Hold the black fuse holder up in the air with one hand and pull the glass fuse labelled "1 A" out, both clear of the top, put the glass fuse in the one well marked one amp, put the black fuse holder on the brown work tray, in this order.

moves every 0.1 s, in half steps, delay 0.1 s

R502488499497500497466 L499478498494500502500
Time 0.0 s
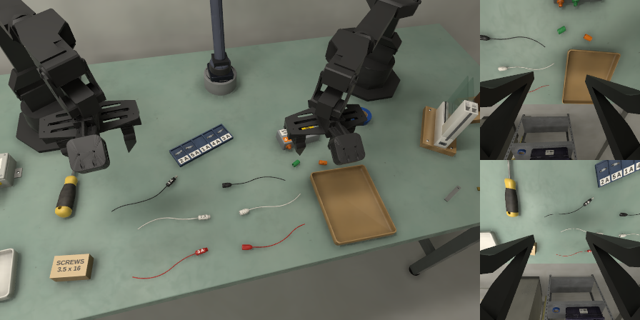C556 R444630337499600501597501525066 L546643354501600502597498524066

R505494502495504498500 L499476498494502507500
R510504509493512499500 L502472499492502512500
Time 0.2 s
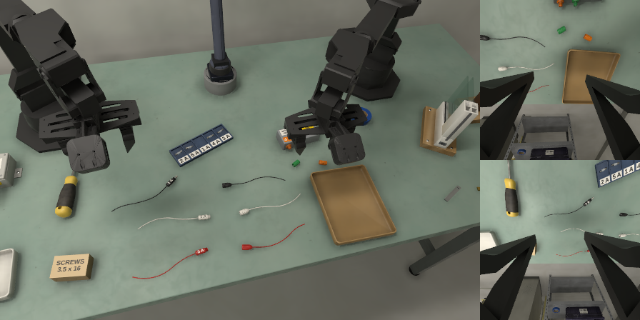C556 R444630337499600501597501524052 L546643354501600502597498524066

R520522516491522499500 L504472498493504520500
R529542522487532501500 L506466498490504528500
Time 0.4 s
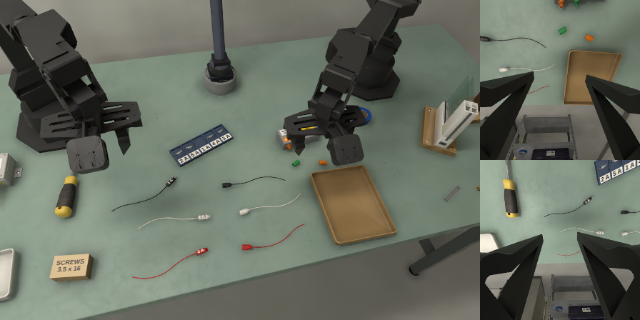C556 R444631337498600500598502520039 L545644354499600502597500523066

R537552526486538502500 L507464495490504533500
R540554528484540503500 L505466496491504534500
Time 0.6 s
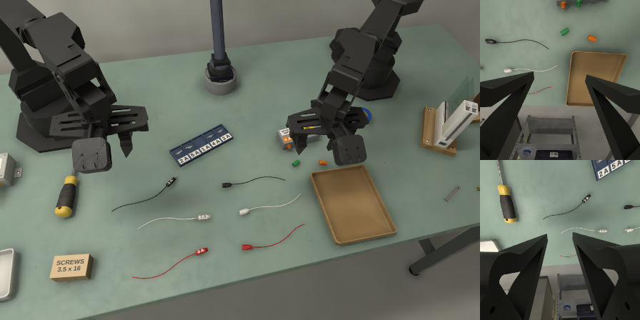C556 R447636339497600497600503507032 L545643354491600501597509521066

R542554528484540503500 L503466497490504533500
R542554528484540503500 L501466497489502531500
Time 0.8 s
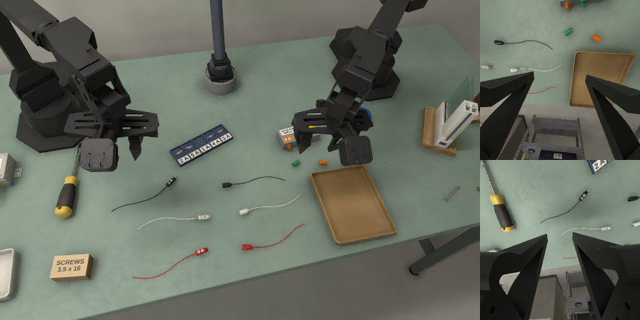C556 R450641342495600493600504495032 L546643353483599501597517519066

R542554528483540501500 L501466497489502526500
R542554528483542501500 L499468498492502521500
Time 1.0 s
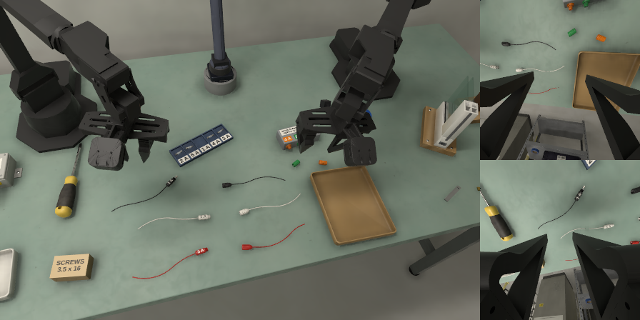C556 R453645344494599490598505483032 L546643353477597500596523519066

R540554528483542501500 L500468500492502517500
R540554528484542503500
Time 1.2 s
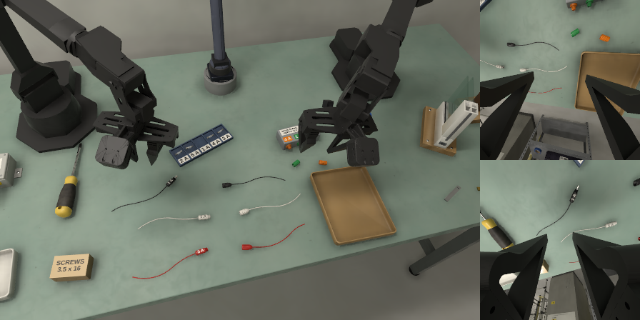C556 R457650346492599486595504470032 L546643353473596500595527518066

R538556527484540503500
R537562526484540503500
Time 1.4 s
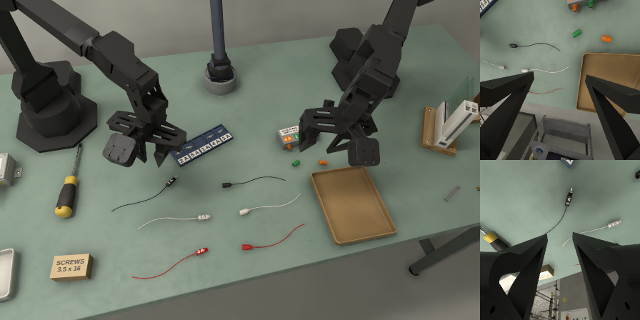C556 R459653347489598484592504461032 L545643353472596500594528518066

R531568522486538502500
R524576516486536502500
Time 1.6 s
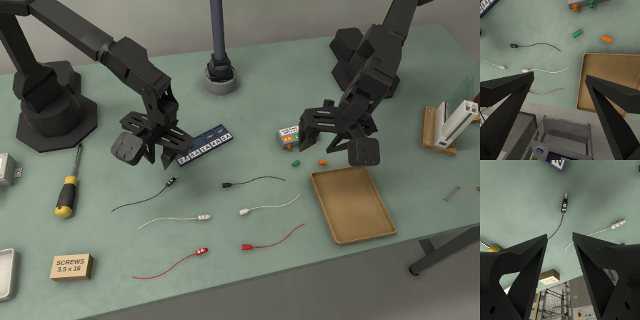C556 R462660350486597481585502448032 L545643353471596500594528518066

R517572510489528500500
R511562506491522499500
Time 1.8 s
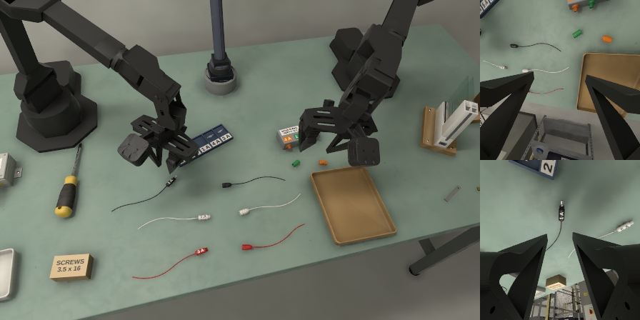C556 R463666351483596480580501440032 L545643353471596500594528518066

R508542503493514499500
R504522500
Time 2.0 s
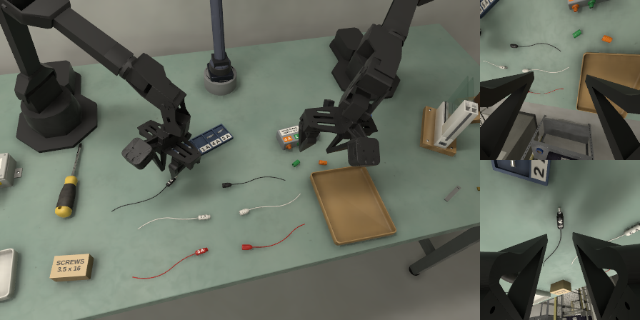C556 R464670351482596479577500436032 L545643353471596500594528518066

hold
hold
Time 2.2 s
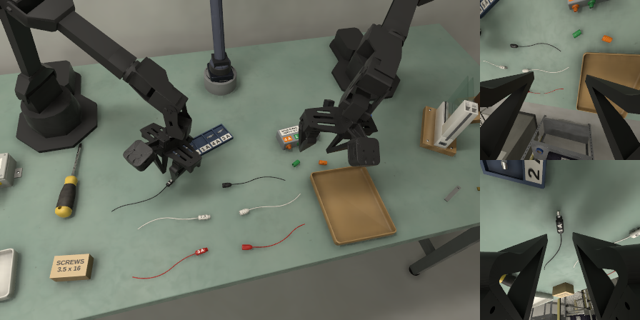C556 R464672351482596479576500435032 L545643353471596500594528518066

R504496500499498498492
R504502500
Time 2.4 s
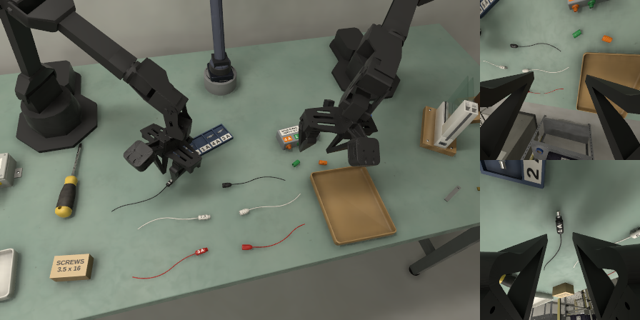C556 R464673351482596479576500435027 L545643353471596500594528518066

R504508500499496498500
R502518499
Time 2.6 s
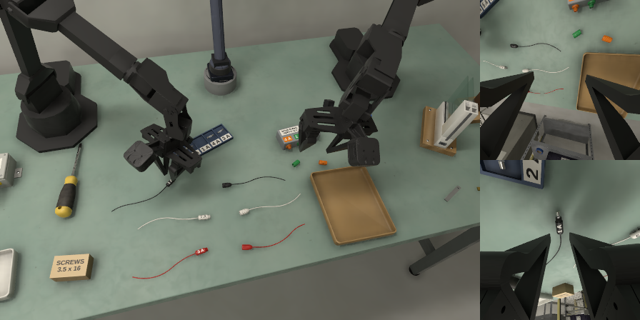C556 R464673351482596479576500435024 L545643353471596500594528518066

R501522497498496496500
R501524497
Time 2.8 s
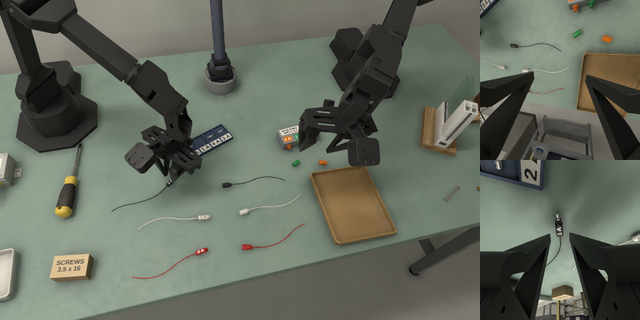C556 R464675351482596479576500435024 L545643353471596500594528518066

R501522497
R501518497
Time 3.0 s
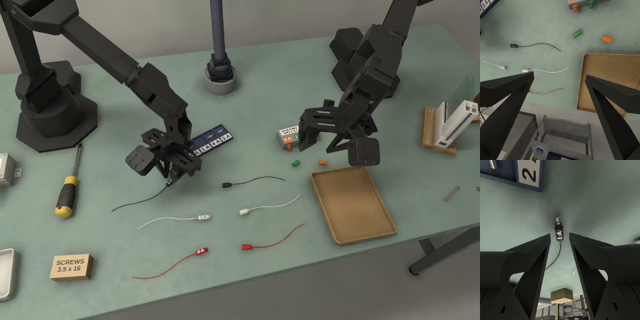C556 R464677351483596478577499436024 L545643353471596500594528518066

R501514497
hold
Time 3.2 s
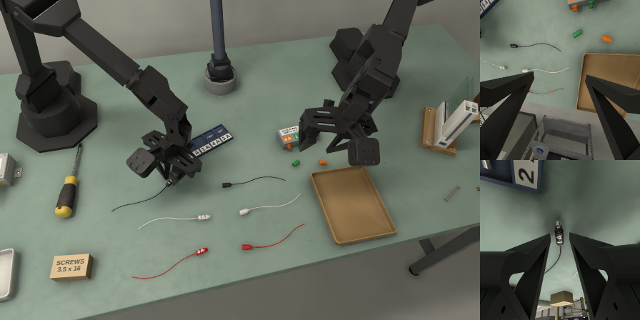C556 R464679351483596478577499436024 L545643353471596500594528518066

hold
hold
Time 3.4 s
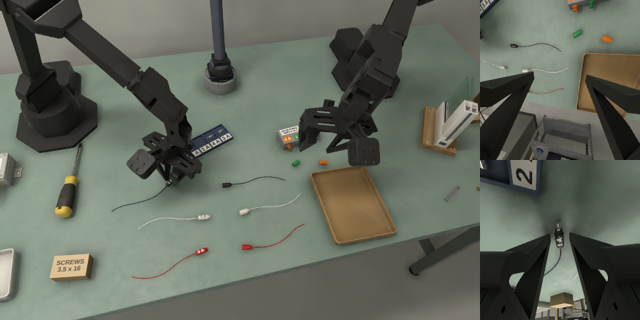C556 R464680351483596478577499436024 L545643353471596500594528518066

R501498497499500498476
hold
hold
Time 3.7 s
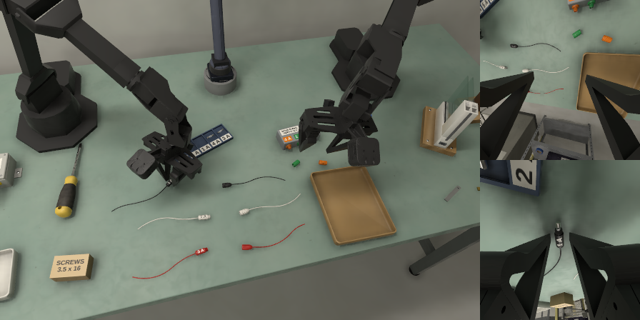C556 R464680351484596478577499436020 L545643353471596500594528518066

hold
hold
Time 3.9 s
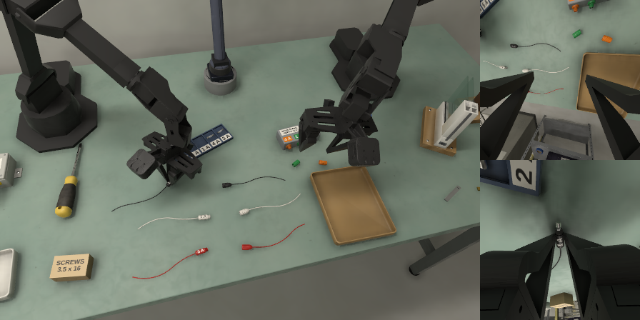C556 R464680351484596478577499436010 L545643353471596500594528518066

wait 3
R504466498496496491500 L503470497493500505460
R507432501491492484500 L501470497
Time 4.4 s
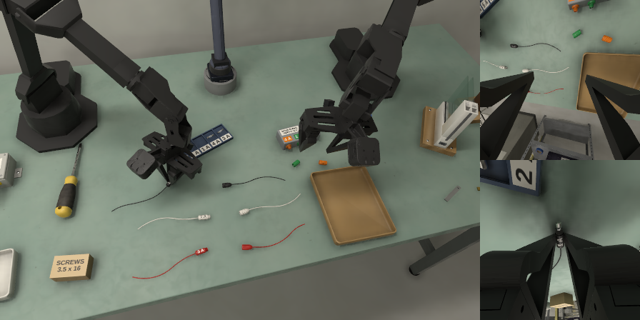C556 R464680351484596478577499436010 L545643353471596500594528518066

R513392499486488473500 L494468502492502512500
R522364500482486464500 L484466509491504519500
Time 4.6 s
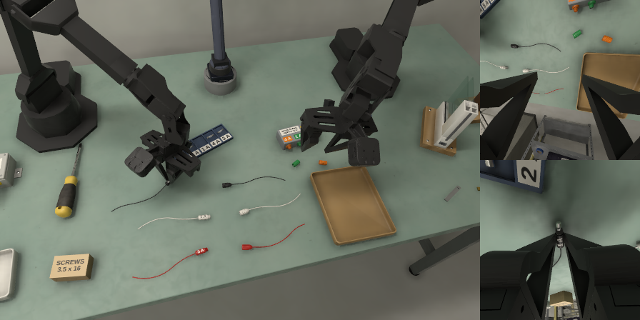C556 R464676351486596477578496437010 L545643353471596500594529517052

R534364503480486458500 L471462514489506531500
R544374507479486455500 L460456519486506539500
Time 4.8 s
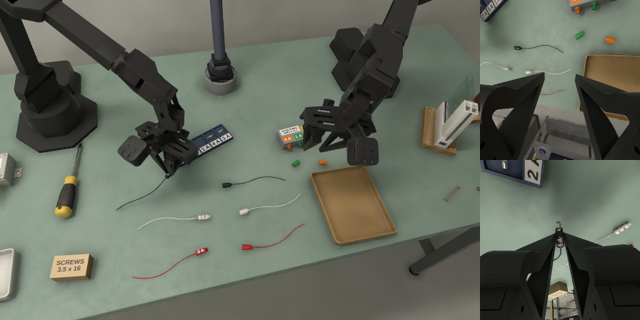C556 R465667351496596472579486440010 L544643354467594500593533516034

R561392511478484453500 L454454524487508545500
R574410514478484453500 L450454526485508548500
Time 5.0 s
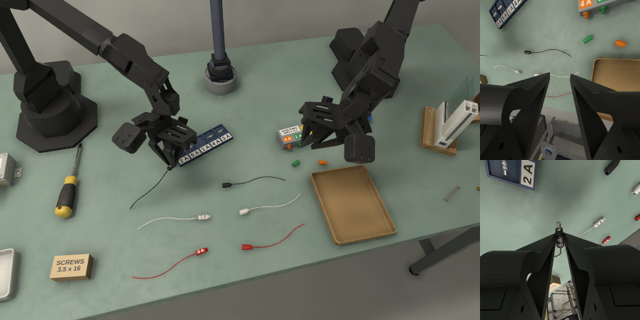C556 R468659351507594468579475444010 L541642356458591499590542513026

R584432514479484455500 L451456527486508549500
R593450515479482455500 L450456526488508549500
